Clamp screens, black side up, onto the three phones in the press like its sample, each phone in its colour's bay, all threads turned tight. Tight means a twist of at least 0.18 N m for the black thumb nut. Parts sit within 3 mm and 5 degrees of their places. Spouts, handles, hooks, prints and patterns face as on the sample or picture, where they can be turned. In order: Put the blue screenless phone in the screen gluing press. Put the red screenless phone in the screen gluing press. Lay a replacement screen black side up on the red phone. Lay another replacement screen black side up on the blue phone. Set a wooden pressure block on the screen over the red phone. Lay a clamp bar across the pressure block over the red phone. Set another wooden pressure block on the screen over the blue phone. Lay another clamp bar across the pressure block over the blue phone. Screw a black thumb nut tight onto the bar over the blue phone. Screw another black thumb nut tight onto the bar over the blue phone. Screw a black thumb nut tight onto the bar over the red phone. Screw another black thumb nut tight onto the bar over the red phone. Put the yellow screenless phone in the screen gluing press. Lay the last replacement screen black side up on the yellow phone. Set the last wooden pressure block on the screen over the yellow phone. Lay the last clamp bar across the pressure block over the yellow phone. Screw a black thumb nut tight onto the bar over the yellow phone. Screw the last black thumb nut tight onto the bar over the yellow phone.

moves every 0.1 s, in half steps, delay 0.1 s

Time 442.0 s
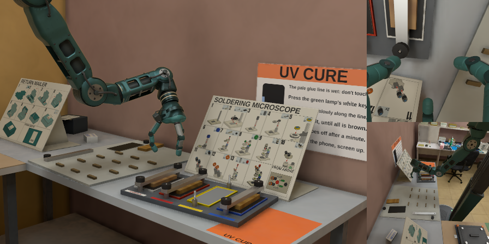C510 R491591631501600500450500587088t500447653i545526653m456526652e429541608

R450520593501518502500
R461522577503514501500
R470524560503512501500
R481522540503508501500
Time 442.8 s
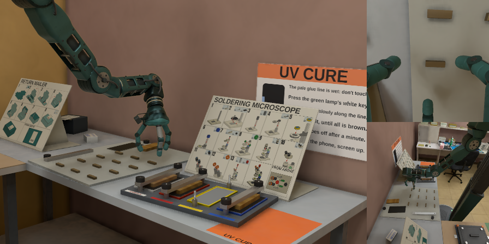C510 R478599657500600500467500594091t500446653i547527653m453527652e429533624

hold
R500500500 B501500503
B505500512
B511500526
B516501540
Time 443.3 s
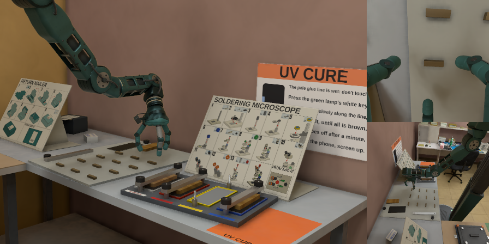C510 R477599658500600500466500594091t500446653i547527653m453527652e429533625

R502502504 B521501552
R500502504 B525501561
B529502568
B530502574
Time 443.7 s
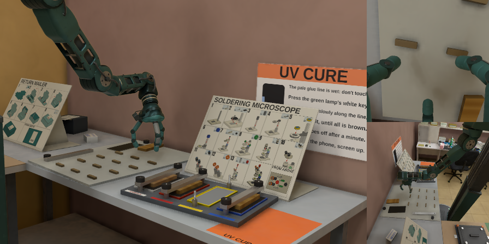C510 R471599676500600500452499588091t500446653i547527653m453527652e428533636

B531502577
B531502577
B530502575
B528502570
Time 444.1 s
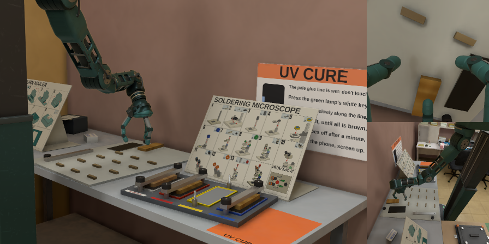C510 R455599704499600500432500574091t500446653i547527653m453527652e423533657

B525502562
B521501551
B516501539
B511501527
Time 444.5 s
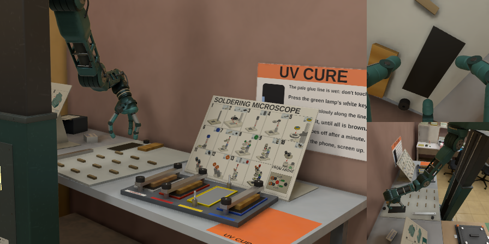C510 R441599720500600500422500562091t500446653i547527653m453527652e418533666

B505500514
R503498496
hold
hold
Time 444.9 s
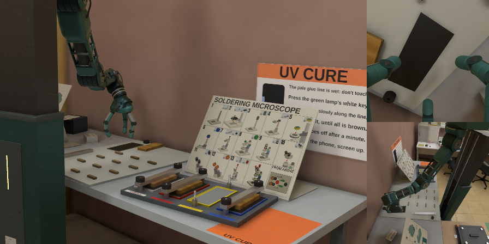C510 R437599724500600500419500558091t500446653i547527653m453527652e416533669

hold
hold
R504506501 B500500500
R509512497
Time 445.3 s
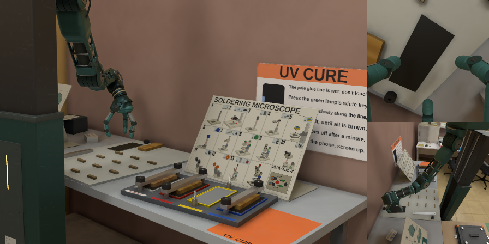C510 R437599724499600500419500558091t500446653i547527653m453527652e416533669

R511524498500502500500
R508534499
R504542499
R502542498
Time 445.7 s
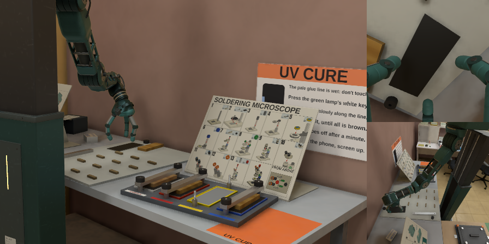C510 R439603724499600500419500559091t500446653i547527653m453527652e417532670

R502532500
R500520502
R500512500
hold
